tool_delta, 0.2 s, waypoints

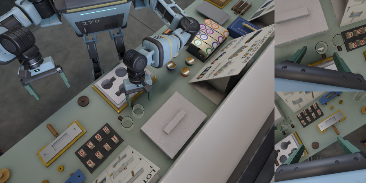R -326 582 288, 18 91 -37, -90 0 -44, 110. L 16 694 291, 10 92 -38, -97 -1 -26, 86. Base. Camera 818, 1 90 44, 100 -1 0

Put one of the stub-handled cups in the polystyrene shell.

R500499500500500500500 L515505514502501495500 B500500500
